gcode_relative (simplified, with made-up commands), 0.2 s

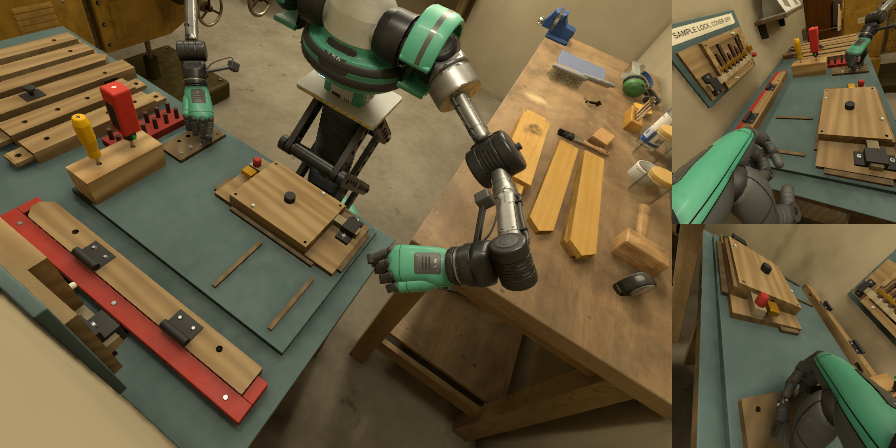R 362 -214 831, 6 8 -99, 64 76 10, 1, tips 17 34 106, 19 56 108, 7 43 70, -10 41 62, -22 40 56. L 504 403 989, -28 -23 -93, -57 82 -3, 12, tips 18 -28 107, 18 -66 108, 7 -44 74, -10 -40 66, -21 -39 59. Base. Camera 907 410 1515, -61 -20 -77, -54 82 21

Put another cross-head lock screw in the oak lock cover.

T1 G91 G1 X-0.1 Y-0.6 Z12.3 A0.0 B0.0 C0.0 S0.0
T2 G91 G1 X0.0 Y0.0 Z0.0 A0.0 B0.0 C0.0 S12.1
